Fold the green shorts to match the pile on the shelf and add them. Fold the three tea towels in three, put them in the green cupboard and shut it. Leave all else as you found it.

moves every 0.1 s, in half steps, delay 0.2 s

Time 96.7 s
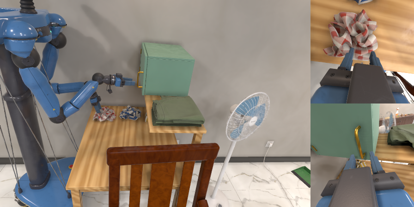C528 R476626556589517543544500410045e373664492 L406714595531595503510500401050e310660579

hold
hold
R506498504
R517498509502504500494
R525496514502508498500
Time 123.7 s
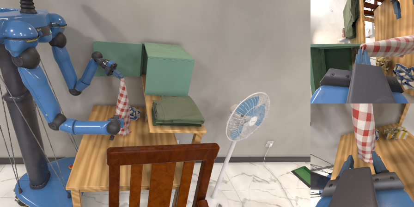C528 R456681521493538592600500507057e380663475 L457623560580544459460590519003e366664585

L495490490500532498500
L495490490500534498500
L495488490498534498500
L495488492498532500500
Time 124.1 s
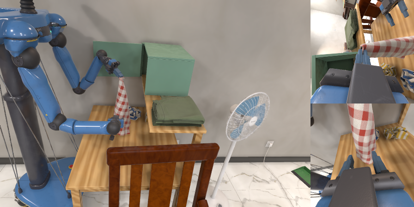C528 R456681521493538592600500507057e380663475 L456620558568543440468590528003e372662588

L493488492500532500500
L493488492500532498500
L493490492498530498500
L496492494498526498500
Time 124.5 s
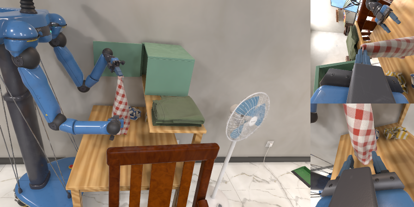C528 R456681521493538592600500507057e380663475 L455618556551542425476591535003e379659592

L496494496500518498500
L498496498500510500500
hold
hold
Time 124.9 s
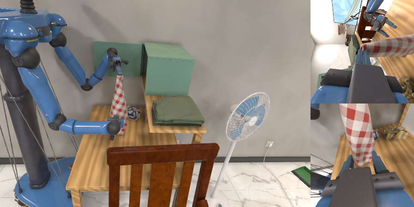C528 R456681521493538592600500507057e380663475 L454616555538541417483591537003e384657594

hold
hold
hold
hold
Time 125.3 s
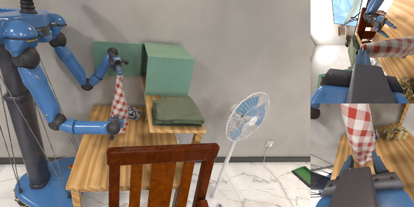C528 R456681521493538592600500507057e380663475 L454616555537541416483591537003e385656594

hold
hold
hold
hold
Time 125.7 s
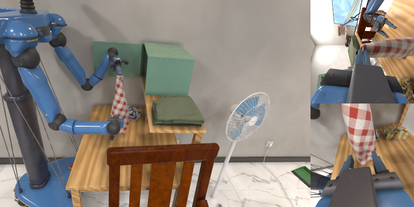C528 R456681521493538592600500507057e380663475 L454616555537541416483591537003e385656594

hold
hold
hold
hold
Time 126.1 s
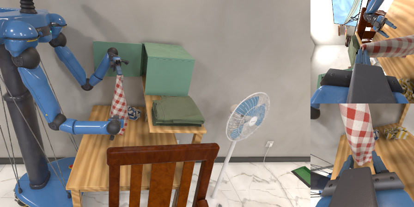C528 R456681521493538592600500507057e380663475 L454616555537541416483591537003e385656594

hold
hold
hold
hold
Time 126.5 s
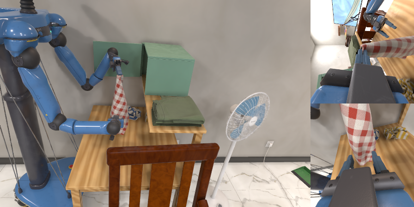C528 R456681521493538592600500507057e380663475 L454616555537541416483591537003e385656594

hold
hold
hold
hold
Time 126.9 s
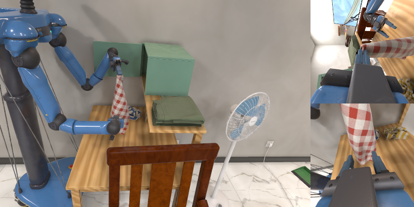C528 R456681521493538592600500507057e380663475 L454616555537541416483591537003e385656594

hold
hold
hold
hold
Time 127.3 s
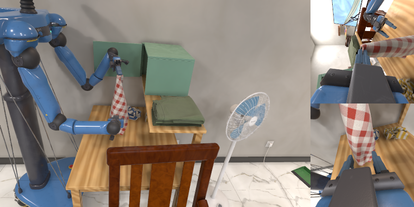C528 R456681521493538592600500507057e380663475 L454616555537541416483591537003e385656594

hold
hold
hold
hold
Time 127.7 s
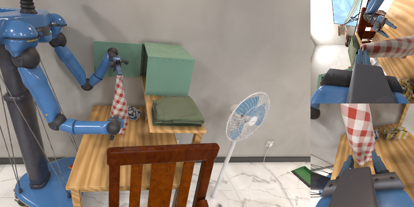C528 R456681521493538592600500507057e380663475 L454616555537541416483591537003e385656594

hold
hold
hold
hold
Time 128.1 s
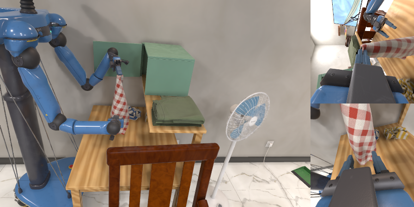C528 R456681521493538592600500507057e380663475 L454616555537541416483591537003e385656594

hold
hold
hold
hold
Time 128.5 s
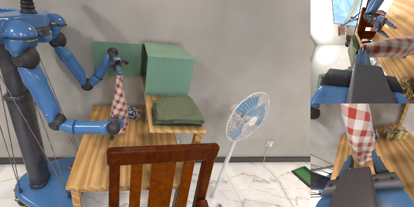C528 R456681521493538592600500507057e380663475 L454616555537541416483591537003e385656594

hold
hold
hold
hold
hold
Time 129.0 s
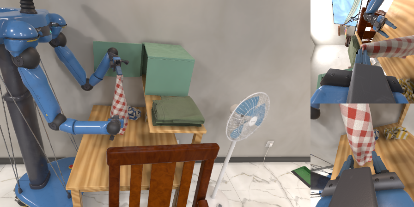C528 R456681521493538592600500507057e380663475 L454616555537541416483591537003e385656594

hold
hold
hold
hold
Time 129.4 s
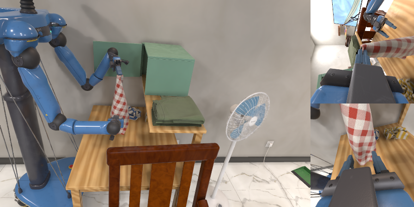C528 R456681521493538592600500507057e380663475 L454616555537541416483591537003e385656594

hold
hold
hold
hold
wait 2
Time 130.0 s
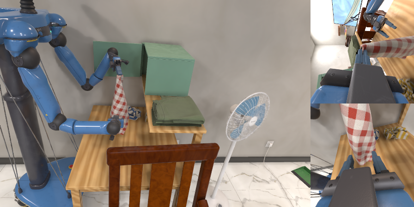C528 R456681521493538592600500507057e380663475 L454616555537541416483591537003e385656594

hold
hold
R502500500 L500498500496494504500
R504502498 L504496502493488509500
R504504498 L506496504487482515500
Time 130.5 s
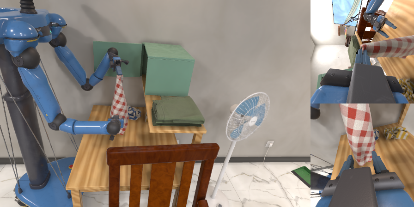C528 R456681521493538592600500507057e380663475 L454616555538540417481592536003e385657594

R506504498 L508494505483476519500
R506506498498500500500 L508494505483474519500
R506506496 L508494505483474519500
R506504498 L510494505482474521500
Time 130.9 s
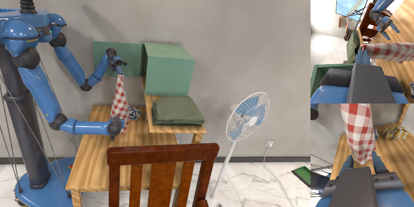C528 R457682521493538592600500507057e381663475 L456615556545537419467591523003e383658594

R506504498 L510496505482474521500
R506506498 L508496505483474519500
R506506496498500500500 L509494507483474519500
R506506496 L509496507482476521500
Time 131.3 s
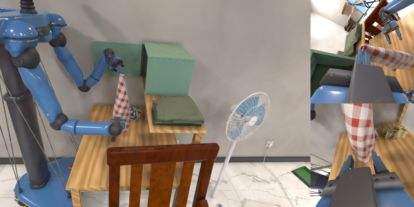C528 R458684520493538592600500507057e383662475 L458614557557535425448585500003e379659592

R506506498 L509496507482474521500
R506506498 L509496507483474519500
R506504498498500498500 L509496507483474519500
R506504498 L508496505484474521500
